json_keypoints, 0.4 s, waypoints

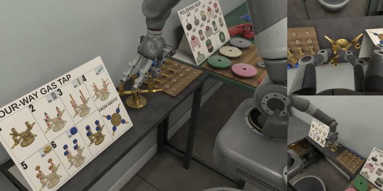R 545 -62 138, 4 6 -100, 11 99 6, 18, tips 0 -23 175, 30 120 161, 0 18 176, -30 123 158. Base. Camera 8 666 727, 49 -62 -61, -79 -62 0
{"arm": {"points": [540.1, -69.2, 257.8, 542.6, -80.6, 136.9, 546.9, -43.3, 139.3], "thumb": [0.0, -22.8, 174.9], "index": [30.3, 120.4, 160.9], "middle": [0.0, 18.1, 176.1], "ring": [-30.3, 123.5, 158.0]}, "base": [0.0, 0.0, 0.000]}

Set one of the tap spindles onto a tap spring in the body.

{"arm": {"points": [542.9, -67.8, 255.8, 538.2, -81.1, 134.8, 552.5, -41.2, 137.3], "thumb": [0.0, -24.3, 175.6], "index": [30.3, 125.1, 156.7], "middle": [0.0, 22.2, 178.5], "ring": [-30.3, 124.7, 157.4]}, "base": [0.0, 0.0, -0.001]}
